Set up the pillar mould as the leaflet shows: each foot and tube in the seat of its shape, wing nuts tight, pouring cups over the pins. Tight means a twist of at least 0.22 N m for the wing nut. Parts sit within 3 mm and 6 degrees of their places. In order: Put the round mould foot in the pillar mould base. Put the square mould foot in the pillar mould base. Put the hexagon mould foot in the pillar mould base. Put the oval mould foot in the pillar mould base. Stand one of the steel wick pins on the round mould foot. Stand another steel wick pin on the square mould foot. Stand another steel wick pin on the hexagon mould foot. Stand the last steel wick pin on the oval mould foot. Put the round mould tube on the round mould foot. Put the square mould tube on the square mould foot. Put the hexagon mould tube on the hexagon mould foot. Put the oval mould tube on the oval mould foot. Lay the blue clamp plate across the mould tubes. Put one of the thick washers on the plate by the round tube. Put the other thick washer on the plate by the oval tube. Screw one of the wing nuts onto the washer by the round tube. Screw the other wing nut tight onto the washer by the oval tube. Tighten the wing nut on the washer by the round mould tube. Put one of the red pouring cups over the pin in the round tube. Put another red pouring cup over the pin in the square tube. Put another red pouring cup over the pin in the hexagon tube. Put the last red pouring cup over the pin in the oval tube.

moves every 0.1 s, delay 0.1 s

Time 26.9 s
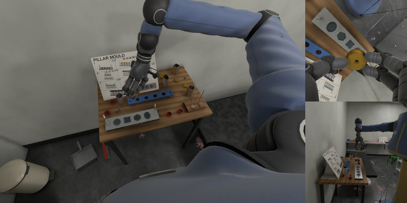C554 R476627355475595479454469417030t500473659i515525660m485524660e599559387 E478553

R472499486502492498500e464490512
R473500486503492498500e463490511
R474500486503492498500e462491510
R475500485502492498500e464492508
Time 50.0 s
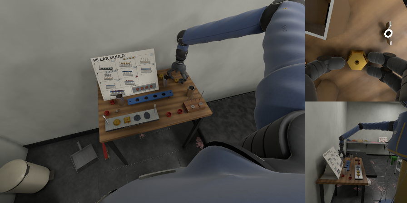C554 R550695445500600500589500454043t500467658i515531660m485532661e616550380 E478553

hold
R499498499t500506500i500495499m500494499
Ri500495499
Ri500495500
Rt500498500i500495500m500495500
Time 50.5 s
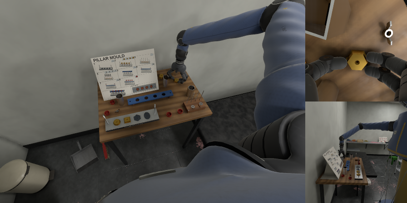C554 R550695445500600500589500454032t500472659i515527660m485527660e616550380 E478553

Ri500496500m500495500
Ri500501500
Rm500499500
Rt500505499i500497499m500498499
Rt500508497i500493498m500496498
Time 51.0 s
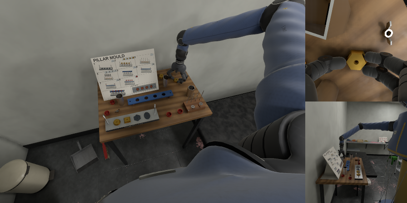C554 R550695445500600500589500454034t500469658i515526660m485523660e616550380 E478553

Rt500506498i500494498
Rt500506498i500494498m500494498
Rt500508497i500493498m500493497
Rt500509497m500492497
Ri500492497
hold
R500496499
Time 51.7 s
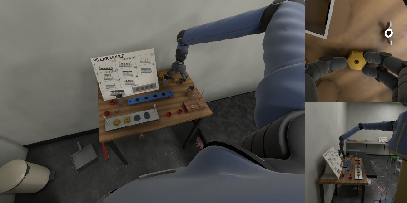C554 R550694445500600500589500454031t500471659i515524660m485524660e616550380 E478553

R500492499
R499483498
R497472496500501500500
R494462491500502500500t500510496
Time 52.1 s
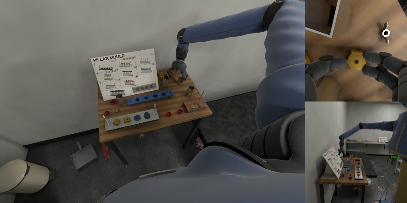C554 R550688444500600500588500453031t500471659i515524660m485523660e618547378 E478553

R489455485500504500500t500511495i500491496m500491496
R482456477500506500500t500512494i500490495m500490495e505482496
R474463469500508500500t500513494i500489495e501485498
R468473462499510500500e496491501
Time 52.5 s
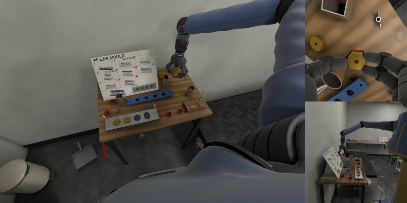C554 R542670436500600501584501446030t500471659i515524660m485523660e621538376 E478553

R465483459499511500500
R464489457499511500500
R464491457499511500500
R464491456499512500500e486501508
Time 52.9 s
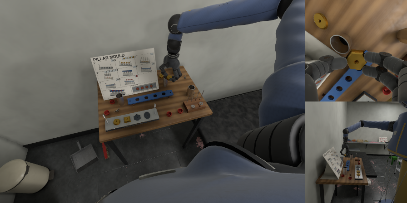C554 R527665418500600501574501433030t500471659i515524660m485523660e618537378 E478553

R464491455499512500500e483500509
R463491456499511500500e481498510
R463492456499511500500e477499511
R464491456499512500500e476499511
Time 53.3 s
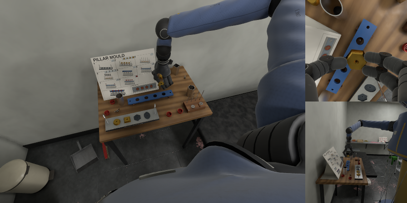C554 R512662400500600501561501421030t500471659i515524660m485523660e609536383 E478553

R465491456499512501500e475500510
R464491457499511501500e472500511
R464491457499511500500e467500512
R464494456499511500500e463501512
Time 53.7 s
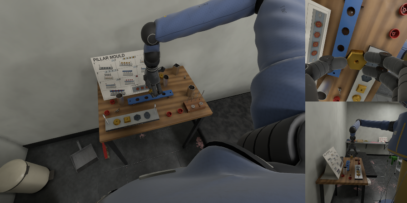C554 R496658382500600501546500411030t500471659i515524660m485523660e595535388 E478553

R464500456499511500500e459494512
R465508458499511501500e452492510
R468520462500510500500e453507510
R475532469500508500500e463524509
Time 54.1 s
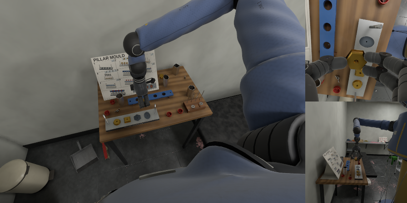C554 R482662365501600501531501405030t500471659i515524660m485523660e574534394 E478553

R482541478499506501500e473534506
R490542487499504501500e483534503
R495538493e495535502
R498527497
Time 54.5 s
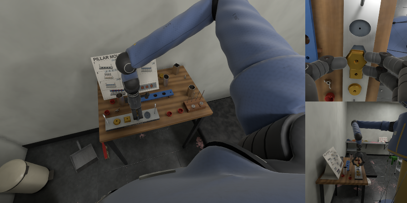C554 R476680358501600500524500403030t500471659i515524660m485523660e565547395 E478553

R499516498e504521499
R500510497
hold
hold
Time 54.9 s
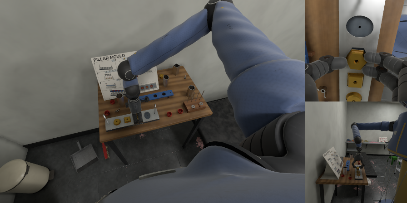C554 R476686357500600500525500403030t500471659i515524660m485523660e565554395 E478553

hold
R500500498501499500500
R500502497501497500500
R500503497
R499502499500499500500
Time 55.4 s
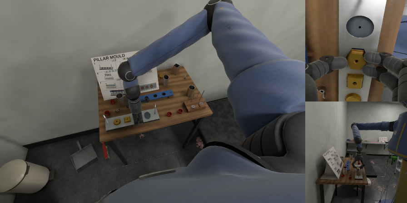C554 R476687357500600500527500404030t500471659i515524660m485523660e564555396 E478553

R499502499
R499502499
R500502499
R500502499
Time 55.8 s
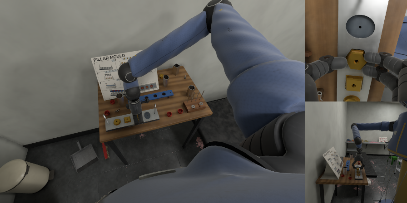C554 R476689357500600500528500404030t500471659i515524660m485523660e564556395 E478553

R499502499
R499501499
hold
hold
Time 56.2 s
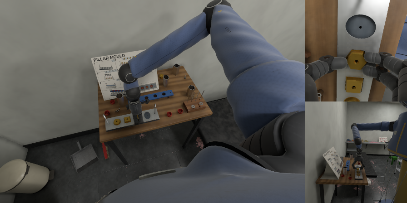C554 R476690357500600501528501404030t500471659i515524660m485523661e564556396 E478553

Rt500506497i500494498m500495498
Rt500500501i500499500m500499500
Rt500498500i500501500m500502500
R499498498t500497500i500503500m500503500
R500495498t500495500i500505500m500505500
R500489499t500497500m500505500
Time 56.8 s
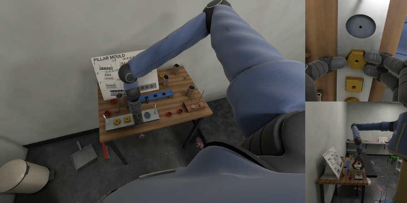C554 R476689357500600500528500404034t500469659i515526660m485525661e564556396 E478553

R500479500t500500499
R501470501500499500500t500502500
R505461503500498500500
R509455509500497500500t500501500e519466496
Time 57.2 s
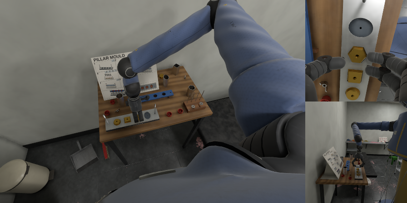C554 R477677358499600501529501404039t500469659i515530660m485530661e568548395 E478553

R515456517500494500500
R521461525500491500500
R527471532500488500500
R531482537500487500500e548487488
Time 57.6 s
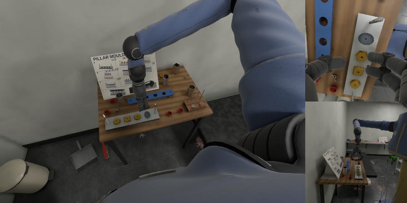C554 R486660369498600501541501409038t500469659i515530660m485530661e584534392 E478553

R533492539500486500500e546493487
R533498540501486500500e544498486
R533501539501486500500e540502486
R534500540502486501500e538502485
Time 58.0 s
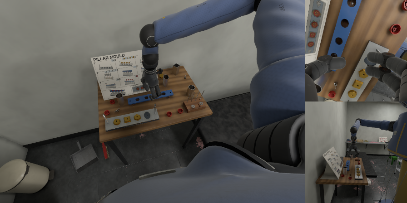C554 R499659384497600500557501418038t500469658i515530660m485530661e598533387 E478553

R534501540502486501500e536502485
R534503539502486501500e530504486
R532502540502486500500
R531502541502486500500
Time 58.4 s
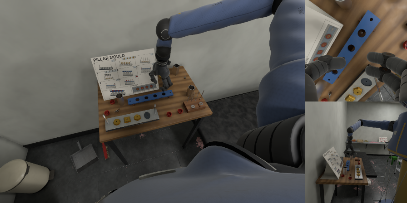C554 R515662404495600501575504434038t500469658i515530660m485530661e615534379 E478553

R530503542502485501500
R530504542502485501500e514503492
R528504543502485500500e509500495
R523505544502484500500e503503499
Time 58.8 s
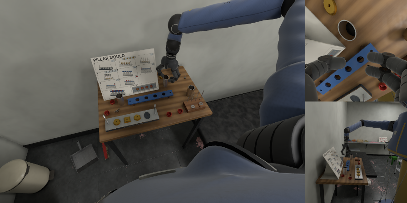C554 R529664423494600501588506453038t500469658i515530660m485530661e621535376 E478553

R513508547502483501500e490503506
R503514546503484501500
R496525538503487500500
R492534527502491500500
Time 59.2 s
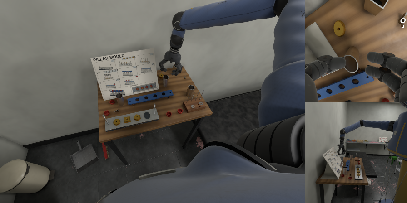C554 R532671443492600501596508475038t500469658i515530660m485530661e615537380 E478553

R484533523
R477525523502499500500
R473516521
R476510518501500500500
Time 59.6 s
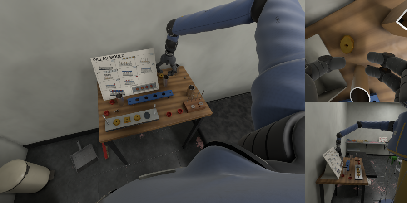C554 R524683453492600501597508479039t500469658i515530660m485530661e601544386 E478553

R483505512
R491505505
R496502501
hold
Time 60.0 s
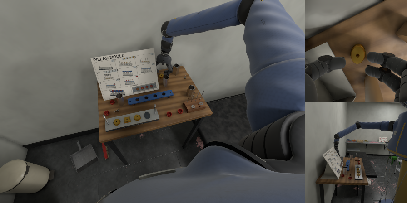C554 R520686457492600501597508479039t500469658i515530660m485530661e596546388 E478553

R499498499
hold
hold
R500501498500501500500
R501503499501503500500
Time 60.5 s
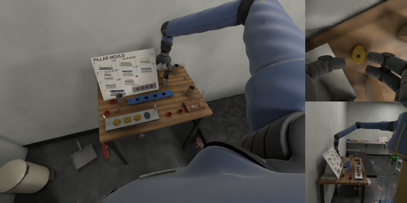C554 R520686458492600502597508479039t500469658i515530660m485530661e595546389 E478553

R501504499
R500505498e496505502
R500509498e494506503
R499511499
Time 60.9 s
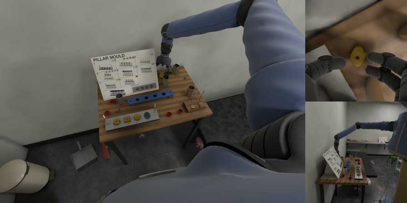C554 R520690458492600503597509476039t500469658i515530660m485530661e595548389 E478553

R499511499
R499508499
R500504499
R500501498
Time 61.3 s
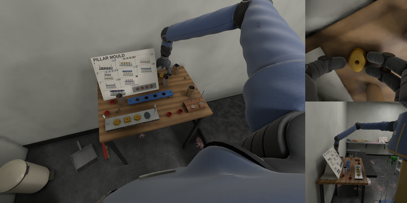C554 R520694458492600503597508476039t500469658i515530660m485530661e594550389 E478553

hold
hold
hold
Rt500505500i500495500m500494499
hold
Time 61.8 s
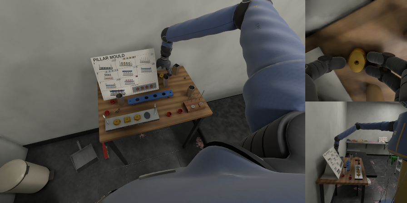C554 R520694458492600503597509476037t500470658i515529660m485529661e594550389 E478553

Ri500495500
Rt500503500i500495500m500499500
Ri500495500m500501500
Rt500498500i500499499m500499500
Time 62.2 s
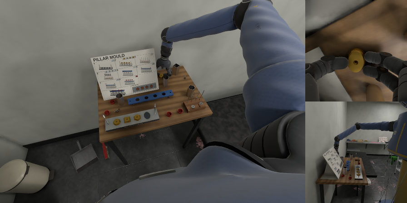C554 R520694458492600503597509476028t500474659i515523661m485525660e594550389 E478553

Rt500500498i500499498m500497499
hold
Rt500503499i500497499m500496499
hold
hold
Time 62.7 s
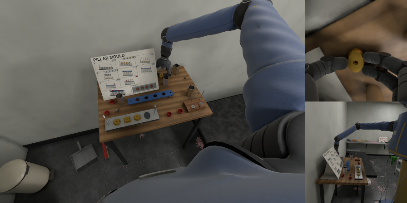C554 R520694458492600503597509476026t500474658i515522659m485523660e594550389 E478553

Rt500503499i500497499m500497499
hold
R500499500500502500500t500504499i500496499m500496499
R502499501500505500500
R504499503500510500500
R507499505500516500500t500505498m500496499
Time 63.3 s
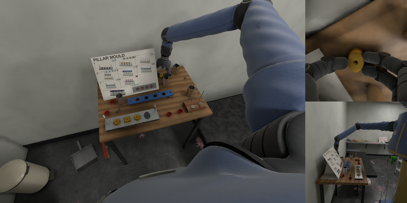C554 R521694458492600503596509473026t500474658i515522660m485522660e594551389 E478553

R509499506500520500500t500506497i500495498m500495498
R510499507500521500500
R509499506500518500500
R507499504500513500500
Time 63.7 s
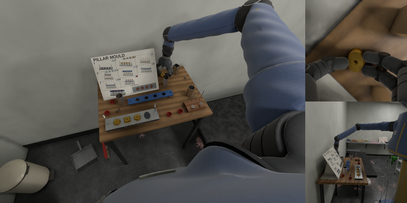C554 R525694462493600505583509445026t500474658i515522660m485522660e597554388 E478553

R504499501500507500500
R501499500500503500500
hold
hold
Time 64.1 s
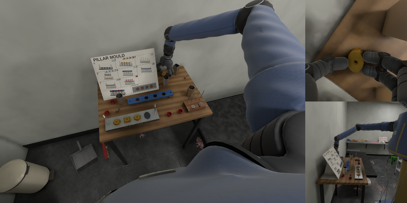C554 R526694463493600506578509437026t500474658i515522660m485522660e597555388 E478553

hold
Rt500503499i500498499m500498499
R499498498t500500501i500499500m500499500
R499497498t500498500i500502500m500502500
R499496498t500497500i500503500m500503500
R499493498t500496500i500504500m500504500
R499488498t500498500i500504500m500504500
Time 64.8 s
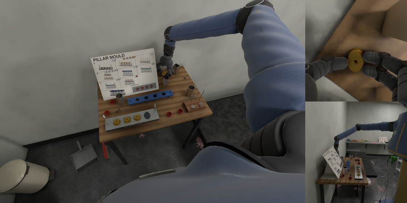C554 R526693462493600506578509438030t500472658i515523660m485524660e598554388 E478553

R499479499
R500474499t500501500i500502500
R500477498e500488501
R500485498e499493502
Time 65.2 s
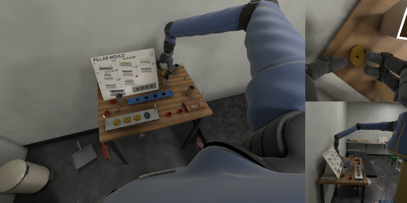C554 R526685463493600506578509438034t500471658i515527660m485527660e600549387 E478553

R499492499
hold
hold
R500498499
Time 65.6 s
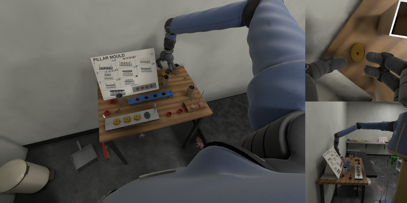C554 R526683462493600506578509438034t500471658i515527660m485527660e600548387 E478553

hold
hold
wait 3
R500493498t500493500i500507500m500507500
R501488497
